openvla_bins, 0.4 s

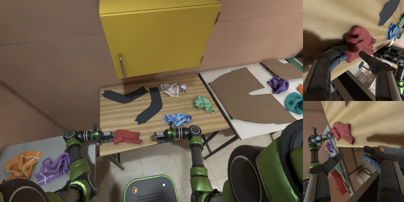R 27 237 827, -77 36 53, 64 46 62, 46, tips 0 -32 146, 12 31 147, -12 31 147. L -265 246 882, 69 28 66, 69 -54 -48, 27, tips 0 22 145, 12 -22 147, -12 -22 147. Base. Head -9 54. Camera 1678, 0 -58 -81

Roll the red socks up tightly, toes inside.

128 128 128 128 128 128 92 128 128 128 128 128 128 128 128 128 128 128 128 128 129 128 52 128 129 130 128 129 129 128 128 129 128 128 128 128 128
